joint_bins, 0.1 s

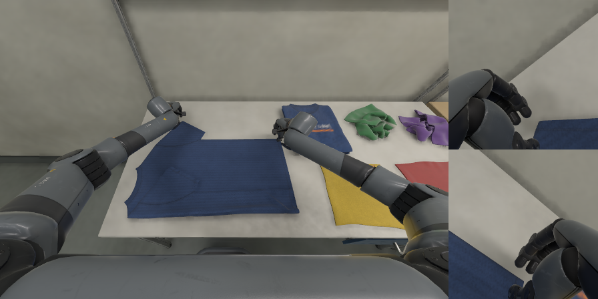R joints 29 51 -51 91 27 -48 53, 636 -256 885, 1 1 -100, 100 0 1, 25, tips 17 28 122, 25 68 124, 6 71 124, -15 71 121. L joints 47 34 -59 55 31 -35 49, 759 238 881, 11 0 -99, -99 -1 -11, 29, tips 17 -25 123, 26 -69 124, 6 -70 124, -15 -71 121. Torso joints 762. Base. Head 0 55. Camera 122 0 1506, 57 0 -82, 0 -100 0

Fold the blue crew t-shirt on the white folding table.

128 126 127 124 126 130 129 50 128 128 128 128 128 128 128 126 128 128 128 128 133 123 126 118 140 127 119 70 128 128 128 128 128 128 128 128 128 128 128 128 128 128 128 128 128 128
